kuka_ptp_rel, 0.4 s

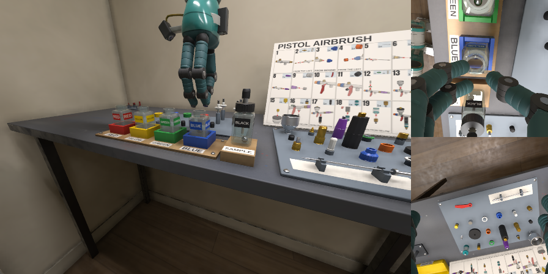R joints 147 71 -74 120 129 -98 -5, 352 -119 260, 0 0 -100, 0 100 0, 126, tips 0 -75 146, 12 74 147, -12 74 147. L joints 128 86 -86 130 -73 84 83, 399 215 102, 0 0 -100, 98 21 0, 15, tips 0 16 145, 12 -19 147, -12 -14 146. Torso joints 360. Base. Head 34 20. Camera 169 53 122, 77 53 -35, 56 -83 0

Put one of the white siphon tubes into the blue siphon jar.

R: PTP_REL {A1 -0.06, A2 0.00, A3 -0.02, A4 0.05, A5 -0.03, A6 0.06, A7 0.01}
L: PTP_REL {A1 -1.06, A2 -3.55, A3 -1.13, A4 -16.44, A5 -0.49, A6 2.35, A7 -17.29}
L: GRIP(43.6)
L: SET_thumb({thumb_x 0.0, thumb_y 7.2, thumb_z 0.5})
L: SET_index({index_x 0.0, index_y -4.6, index_z -0.7})
L: SET_middle({middle_x 0.0, middle_y -8.4, middle_z 0.0})
